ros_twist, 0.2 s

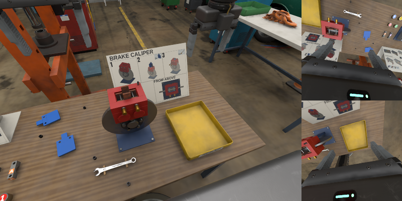R 477 -319 386, 0 0 -100, 0 -100 0, 110. L 449 85 476, 0 0 -100, 0 100 0, 110. Base. Camera 125 -22 617, 63 -19 -75, -29 -96 0

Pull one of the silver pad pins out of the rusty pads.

right_twist: {linear: {x: 0.000, y: 0.000, z: 0.000}, angular: {x: 0.00, y: 0.00, z: 0.00}}
right_gripper: {position: 0.110}
left_twist: {linear: {x: -0.010, y: -0.031, z: -0.036}, angular: {x: 0.00, y: 0.00, z: 0.65}}
left_gripper: {position: 0.070}
cmd_vel: {linear: {x: 0.000, y: 0.000}, angular: {z: 0.00}}
